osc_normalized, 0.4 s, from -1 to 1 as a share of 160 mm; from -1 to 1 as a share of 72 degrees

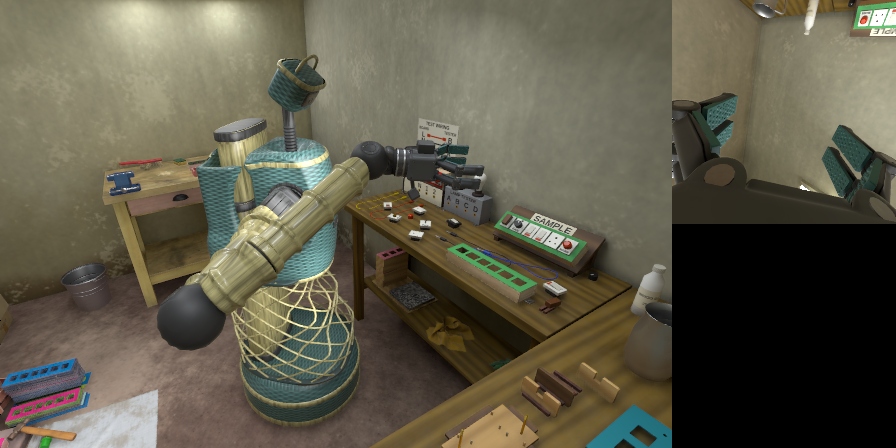R 615 -349 1195, 98 18 -7, -17 98 8, 112. Base. Camera 511 -1165 1444, -23 87 -44, 97 24 -4

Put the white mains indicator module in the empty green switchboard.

[-0.005, -0.004, 0.003, 0.000, 0.000, 0.000, -1.00, 0.117, 0.010, 0.147]
